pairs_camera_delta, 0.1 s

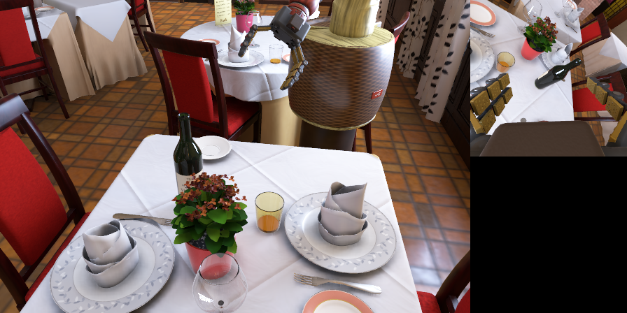R 72 -216 914, -48 85 -19, -81 -52 -27, 132. Camera 712, -1 -82 -58

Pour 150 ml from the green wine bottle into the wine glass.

position x=-15 y=+18 z=+9 rotation rx=-8.9 ry=+1.1 rz=+3.8
